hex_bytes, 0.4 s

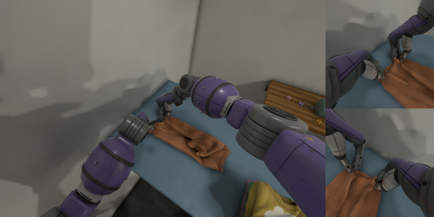R 6 528 436, -2 99 -15, -81 7 58, 2, tips 15 34 125, 22 51 126, 4 52 126, -13 47 122. L -50 524 360, 34 93 15, 46 -3 -89, 0, tips 15 -39 126, 21 -53 126, 3 -49 127, -12 -62 121. Base. Head 8 48. Camera 546, 0 74 67, 100 0 0

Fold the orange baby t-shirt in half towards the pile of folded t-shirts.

8017EC7E6800800800FFF84DA356B57DC6D375780879279D80080080081680C7E7800800800FF78565F56BF7DF9327548178A279D8068AB7FC800800800800800
